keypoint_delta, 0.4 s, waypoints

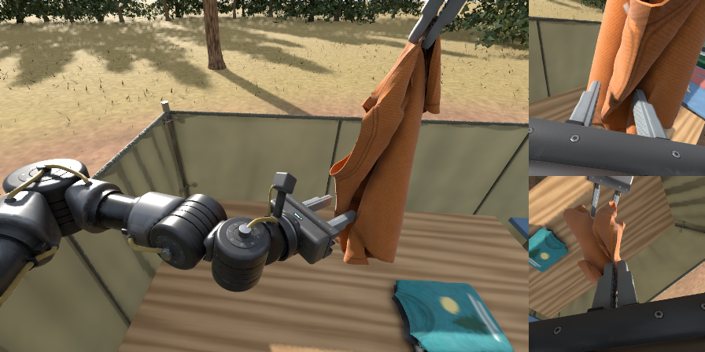R 189 36 337, -24 95 19, -87 -30 40, 4. L 131 314 331, 79 17 59, 60 0 -80, 42. Base. Head -1 36. Camera 1529, 0 59 81, 100 0 0

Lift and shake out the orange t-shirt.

R500500500504501498496498502 L500500500476500532524500469 B500500500 E500501
